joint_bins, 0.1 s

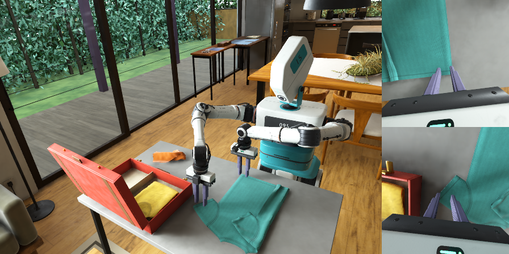R joints 110 31 -122 72 -70 72 -145, 588 -237 813, 9 0 -100, 0 100 0, 34. L joints 106 -14 -98 89 -73 78 -79, 296 -149 816, -1 0 -100, 0 -100 0, 29. Torso joints 227. Base. Camera 1353 290 1672, -73 -52 -45, -55 83 -7

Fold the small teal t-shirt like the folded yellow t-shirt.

127 128 128 128 128 127 128 68 123 127 130 127 123 131 129 57 128 128 128 128
